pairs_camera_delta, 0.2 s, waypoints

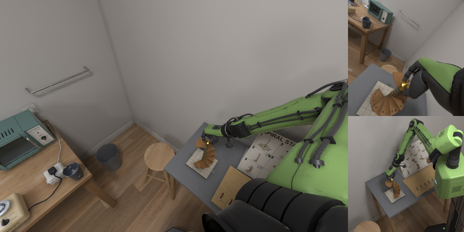R 179 135 730, -1 69 72, -73 -50 47, 7, tips 6 32 124, 21 63 125, 7 45 69, -11 42 62. Base. Head -29 46. Camera 859, 0 -70 -72

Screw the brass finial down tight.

position x=+1 y=-2 z=+0 rotation rx=+0.3 ry=-0.4 rz=+0.6 grip=-2 thumb thumb_x=+9 thumb_y=-4 thumb_z=+0 index index_x=-6 index_y=+3 index_z=-1 middle middle_x=+0 middle_y=+0 middle_z=+0 ring ring_x=+0 ring_y=+0 ring_z=+0 | base forward=+0 left=+0 turn_left=+0.0 | head pan=+0.5 tilt=+0.1
